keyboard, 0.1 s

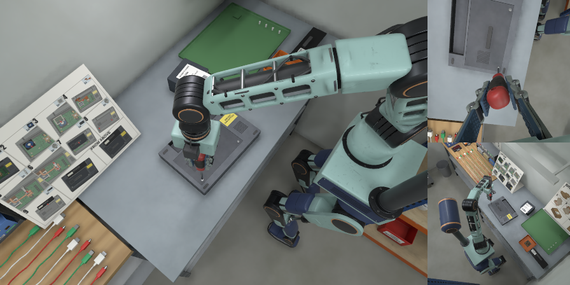R -35 688 287, 1 100 0, 97 -1 -26, 31. Base. Camera 884, 0 89 45, 100 0 0

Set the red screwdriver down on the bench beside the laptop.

> x9
